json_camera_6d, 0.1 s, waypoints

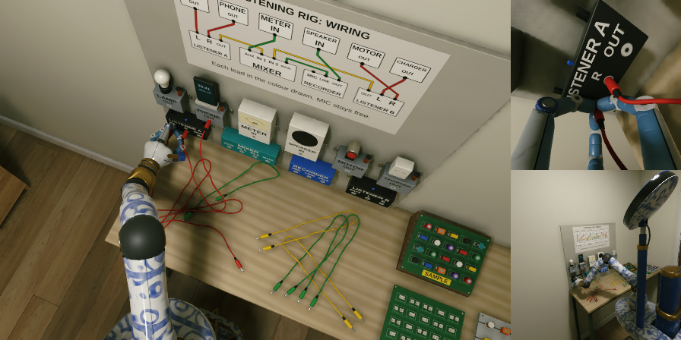R -253 -129 1315, 32 -76 57, -17 54 82, 6, tips 0 -10 132, 11 5 132, -11 5 133. Base. Camera 1282, 1 -38 -93
{"arm": {"position": [-0.253, -0.129, 1.315], "rotation": [0.931, 0.362, -0.044, -0.172, 0.543, 0.822], "gripper": 0.006, "thumb": [0.000, -0.010, 0.132], "index": [0.011, 0.005, 0.132], "middle": [-0.011, 0.005, 0.133]}, "base": [0.000, 0.000, 0.000]}

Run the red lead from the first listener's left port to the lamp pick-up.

{"arm": {"position": [-0.252, -0.130, 1.315], "rotation": [0.931, 0.362, -0.046, -0.169, 0.541, 0.824], "gripper": 0.021, "thumb": [0.000, -0.018, 0.133], "index": [0.016, 0.009, 0.133], "middle": [-0.016, 0.010, 0.132]}, "base": [0.000, 0.000, 0.000]}
